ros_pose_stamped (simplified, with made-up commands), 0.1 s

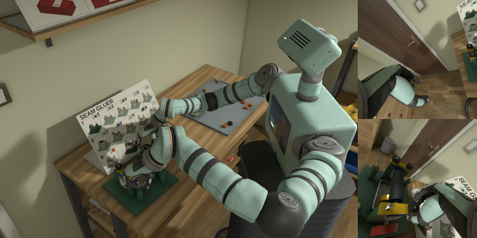R 562 -138 158, 0 0 -100, 99 14 0, 26, tips 13 20 105, 20 59 105, 6 59 105. L 557 232 347, 0 0 -100, -100 0 0, 21, tips 13 -16 104, 13 -62 105, 5 -37 62. Base. Camera 463 763 992, -3 -79 -61, -100 4 0
right_pose: {position: {x: 0.5618, y: -0.1380, z: 0.1576}, orientation: {x: 0.655, y: 0.756, z: -0.001, w: 0.001}}
right_gripper: {position: 0.0264}
right_thumb: {thumb_x: 0.0125, thumb_y: 0.0200, thumb_z: 0.1046}
right_index: {index_x: 0.0202, index_y: 0.0594, index_z: 0.1050}
right_middle: {middle_x: 0.0057, middle_y: 0.0587, middle_z: 0.1053}
left_pose: {position: {x: 0.5573, y: 0.2321, z: 0.3472}, orientation: {x: -0.707, y: 0.707, z: -0.001, w: 0.001}}
left_gripper: {position: 0.0209}
left_thumb: {thumb_x: 0.0130, thumb_y: -0.0161, thumb_z: 0.1044}
left_index: {index_x: 0.0132, index_y: -0.0624, index_z: 0.1055}
left_middle: {middle_x: 0.0050, middle_y: -0.0369, middle_z: 0.0619}
base: {forward: 0.0000, left: 0.0000, turn_left: 0.000}

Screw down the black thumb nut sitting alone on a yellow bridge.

right_pose: {position: {x: 0.5629, y: -0.1377, z: 0.1580}, orientation: {x: 0.476, y: 0.880, z: 0.002, w: -0.002}}
right_gripper: {position: 0.0292}
right_thumb: {thumb_x: 0.0127, thumb_y: 0.0182, thumb_z: 0.1046}
right_index: {index_x: 0.0202, index_y: 0.0604, index_z: 0.1050}
right_middle: {middle_x: 0.0058, middle_y: 0.0610, middle_z: 0.1053}
left_pose: {position: {x: 0.5575, y: 0.2325, z: 0.3470}, orientation: {x: -0.707, y: 0.707, z: -0.001, w: 0.001}}
left_gripper: {position: 0.0208}
left_thumb: {thumb_x: 0.0127, thumb_y: -0.0158, thumb_z: 0.1044}
left_index: {index_x: 0.0131, index_y: -0.0621, index_z: 0.1054}
left_middle: {middle_x: 0.0047, middle_y: -0.0371, middle_z: 0.0618}
base: {forward: -0.0001, left: 0.0001, turn_left: 0.000}
